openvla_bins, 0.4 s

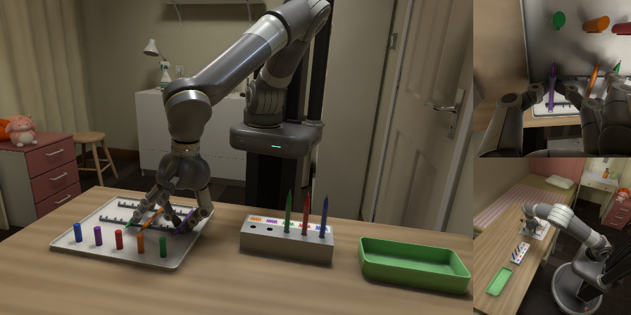R -125 147 733, -10 91 41, -97 -19 18, 6, tips 0 -16 175, 30 104 173, 0 14 177, -30 100 174. Camera 406, 2 -95 -32

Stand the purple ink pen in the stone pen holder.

128 118 126 125 127 126 0 128 128 128 128 124 130 128 128 128 128 126 129
